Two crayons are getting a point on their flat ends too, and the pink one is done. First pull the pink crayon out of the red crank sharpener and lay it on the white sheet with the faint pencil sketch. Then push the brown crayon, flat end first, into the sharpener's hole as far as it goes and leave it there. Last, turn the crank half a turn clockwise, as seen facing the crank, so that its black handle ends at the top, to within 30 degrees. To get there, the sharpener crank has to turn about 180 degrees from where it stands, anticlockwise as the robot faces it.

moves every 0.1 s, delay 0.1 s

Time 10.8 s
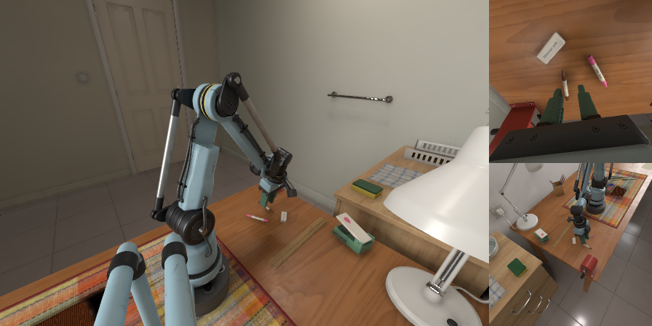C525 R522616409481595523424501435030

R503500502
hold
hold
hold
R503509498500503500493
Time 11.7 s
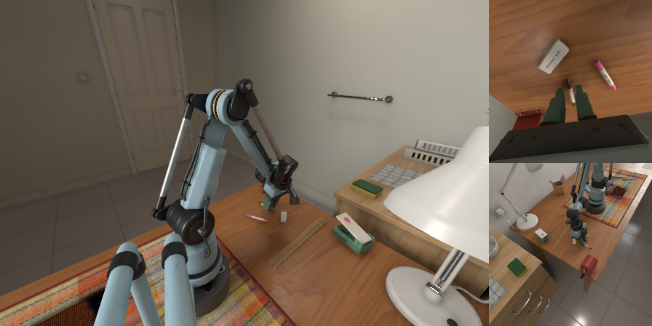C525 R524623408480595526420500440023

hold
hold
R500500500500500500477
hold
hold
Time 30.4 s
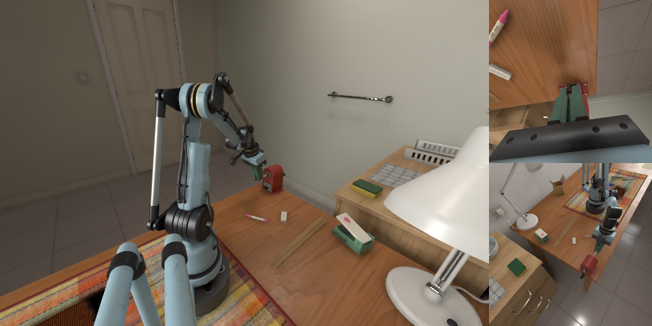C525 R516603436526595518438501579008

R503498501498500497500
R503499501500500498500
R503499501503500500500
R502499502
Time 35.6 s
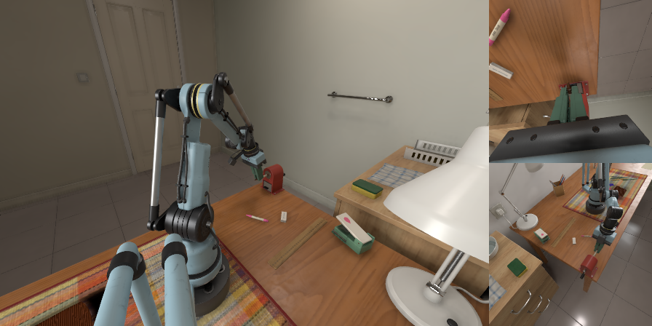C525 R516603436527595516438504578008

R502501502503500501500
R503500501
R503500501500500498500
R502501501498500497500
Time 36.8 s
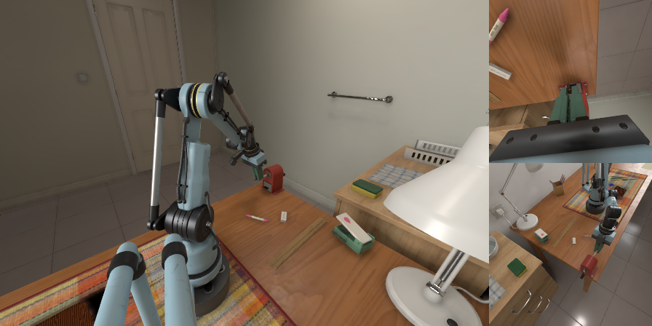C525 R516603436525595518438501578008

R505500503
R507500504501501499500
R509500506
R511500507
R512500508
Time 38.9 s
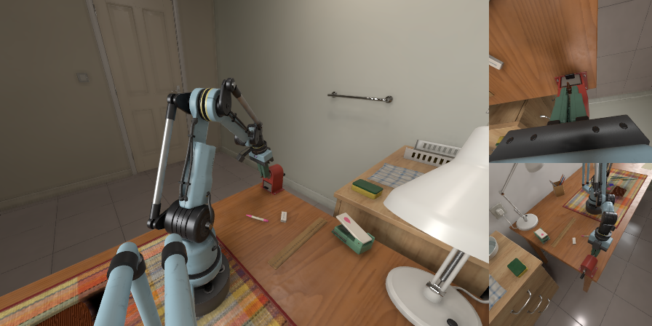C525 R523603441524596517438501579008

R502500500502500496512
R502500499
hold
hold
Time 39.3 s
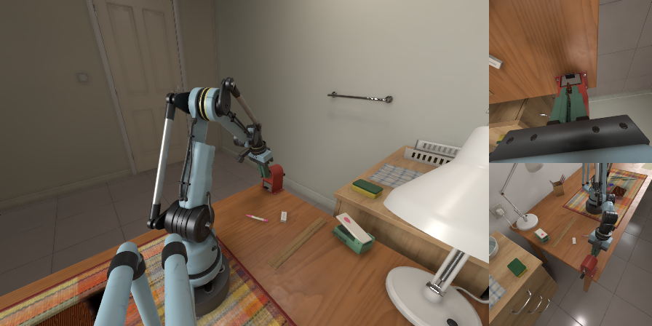C525 R523603441526595518438502579020

hold
R499500500
hold
hold
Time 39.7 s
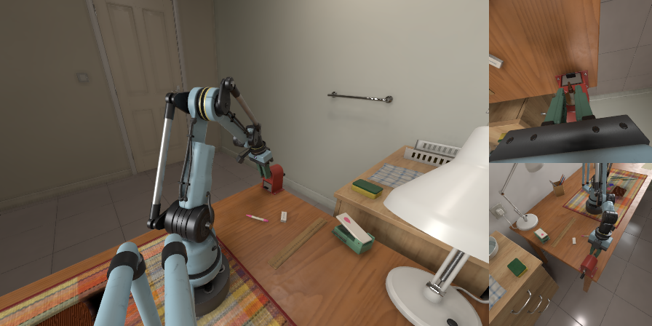C525 R523603441527595519438502579020

hold
R499489499500500501514
R498478499
R503470504498500502500
R512467511497500503500
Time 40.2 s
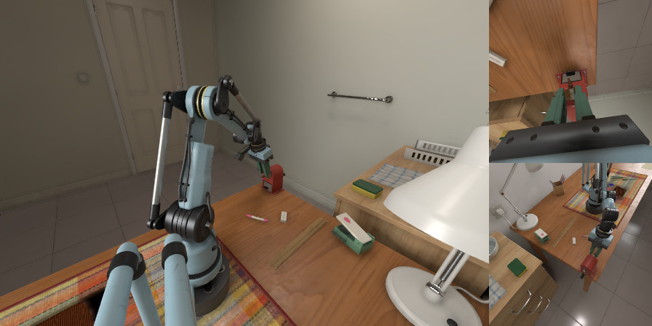C525 R523597441526595518438501579027

R525478520497500504500
R535493528497500504500
R539499533497500504500
R539502532497500504500
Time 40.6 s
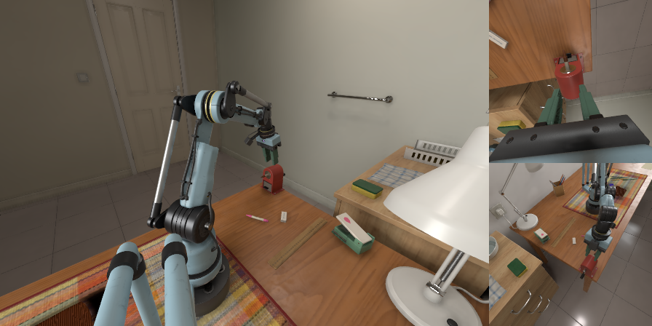C525 R536589452519597513438502579034

R535511528498500503500
R530520524498500502500
R521533517499500502500
R510544507499500502500
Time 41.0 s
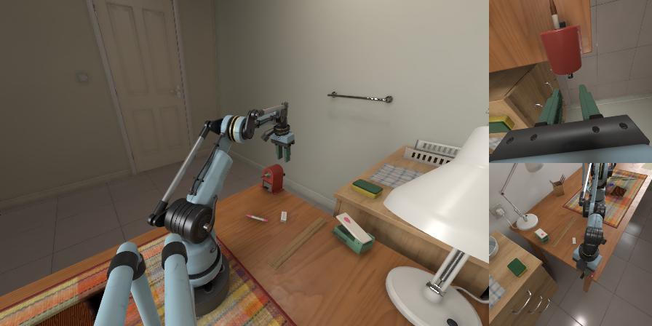C525 R549597462514599509438502579034

R503545501
R500537499499500501500
R498528498
R498521498
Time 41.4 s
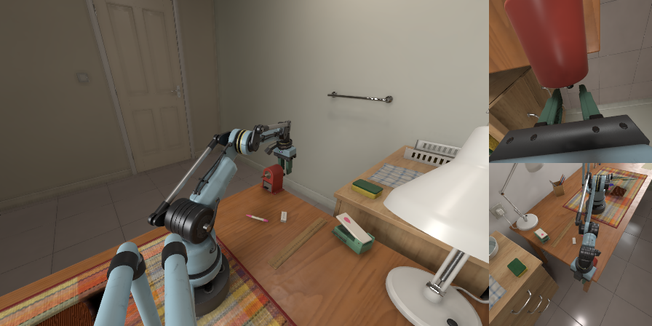C525 R550613462513599508438502579034

R498513499
hold
hold
R499500500500500501476
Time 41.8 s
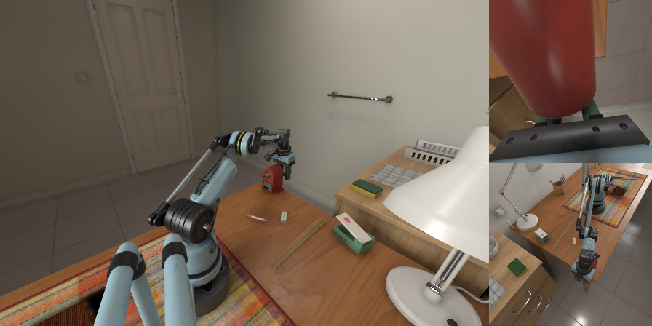C525 R549617462513599508438502579034

R498501501501500502500
hold
hold
hold
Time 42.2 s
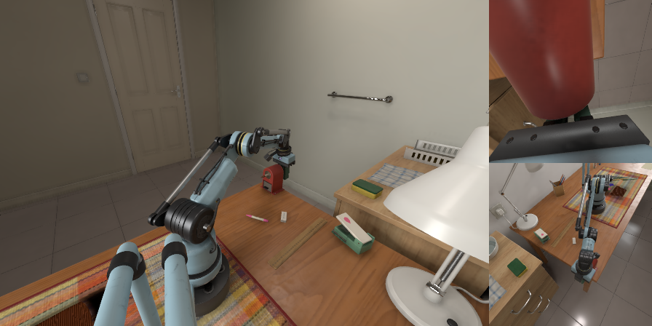C525 R549617462511599509438500579015

hold
R500500500500501500495
R500500500500501500504
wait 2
R502500497
R504500494
R507499491
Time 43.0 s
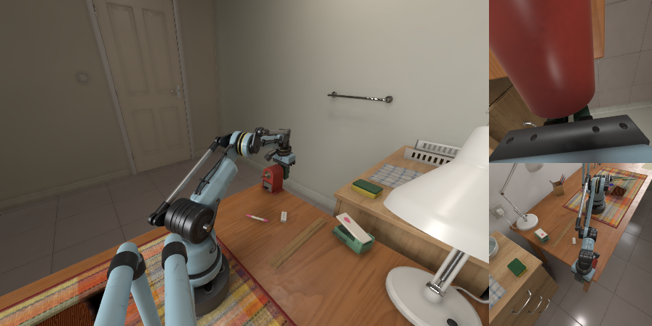C525 R549617461511599509438500579015

R508497489
R509494488
R509490488
R508486490
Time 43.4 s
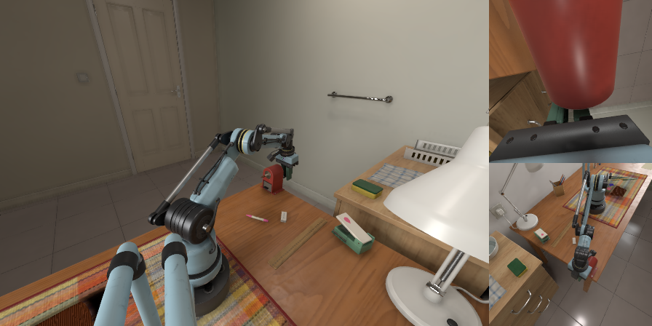C525 R552615457511599509438500578015

R507484491
R506482493
R504480496
R502479498
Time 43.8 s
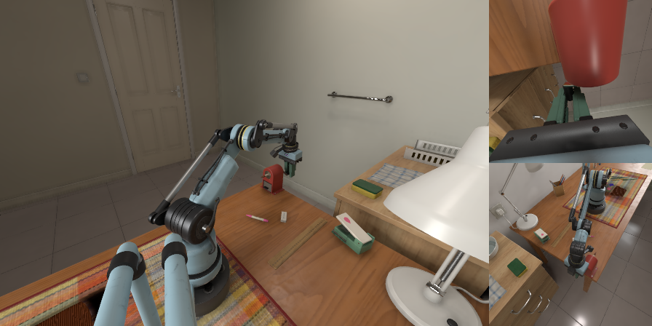C525 R554608455511599508438500579015

R500480501
R497481504
R496482506
R494484508
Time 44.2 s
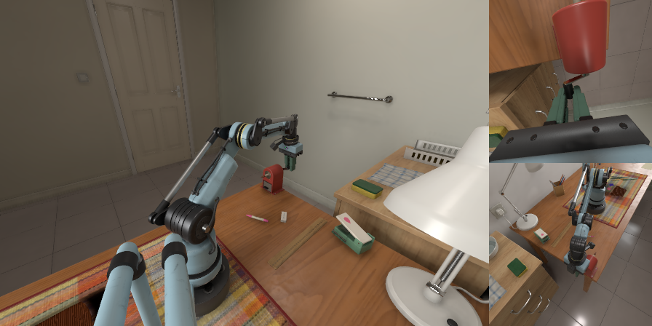C525 R553601456511599508438500579015

R493487510
R492490510
R492494510
R493497509
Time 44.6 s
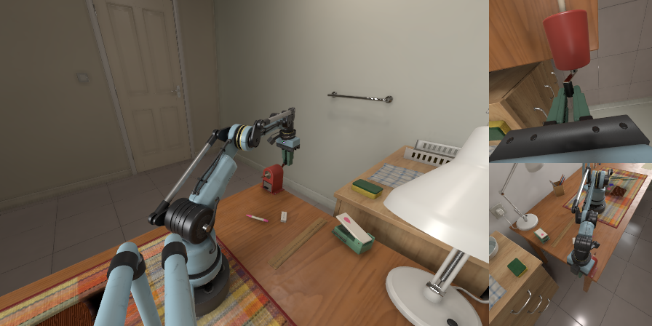C525 R550596460511599508438501579015

R494499509
hold
R497501504
hold
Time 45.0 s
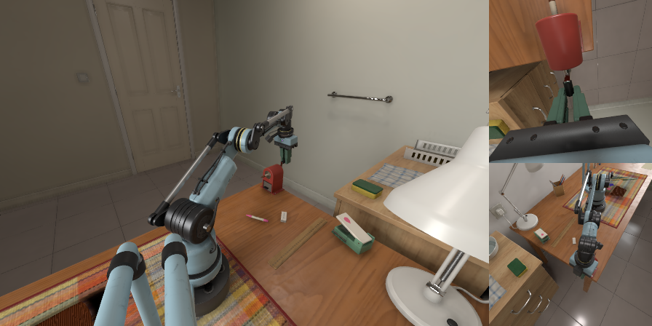C525 R549596461511599508438501579015

hold
hold
R500500500500500500500
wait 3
R500500500500500500521
hold
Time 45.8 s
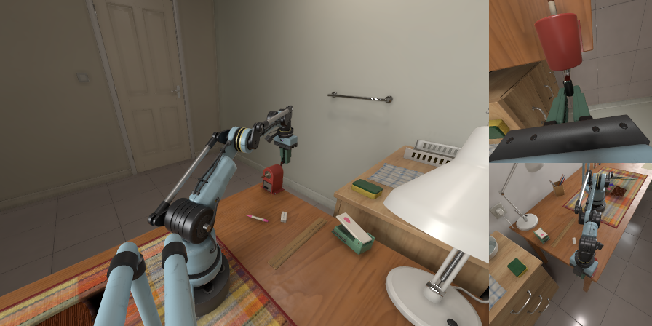C525 R549596462511599508439501579015

hold
hold
hold
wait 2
R498492500502500499500
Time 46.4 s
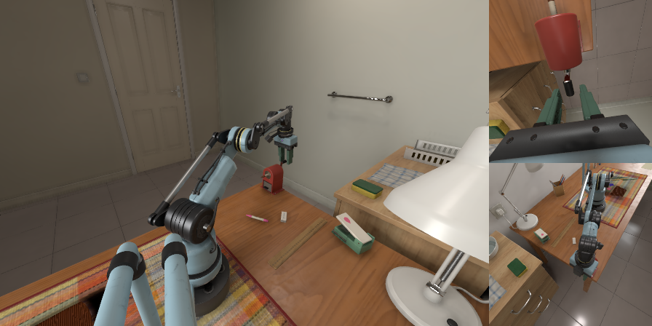C525 R549596462512599508439501579036

R496483499504500496500
R494473498506500494500
R494466496507500492500
R495469496505500493500
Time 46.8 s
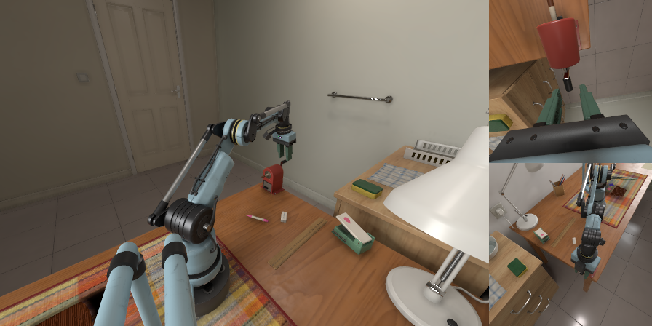C525 R547587461518597514439500579036

R496477497504500495500
R498486498502500497500
hold
hold
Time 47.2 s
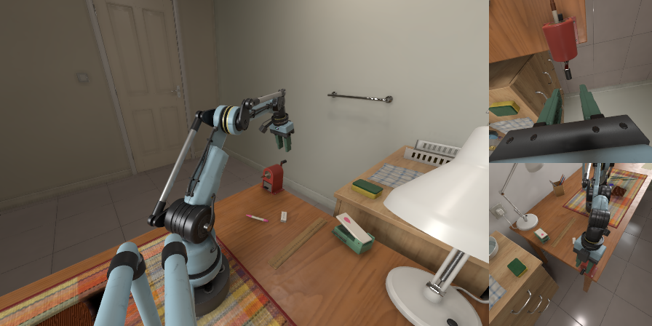C525 R546579460524595519438500579036

hold
hold
hold
hold
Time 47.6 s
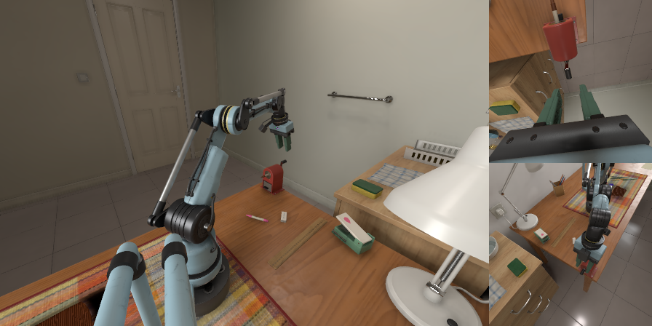C525 R546579460524595519438500579036

hold
hold
hold
hold
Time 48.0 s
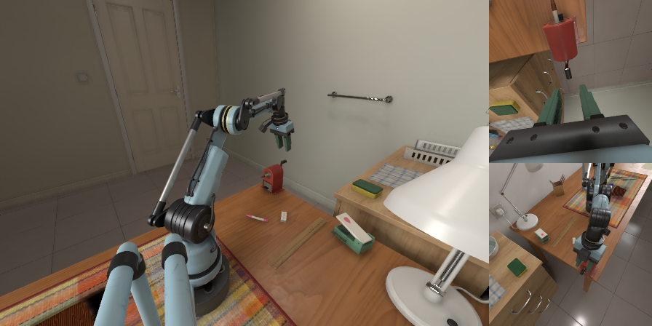C525 R546579460524595519438500579036

hold
hold
hold
hold
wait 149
done
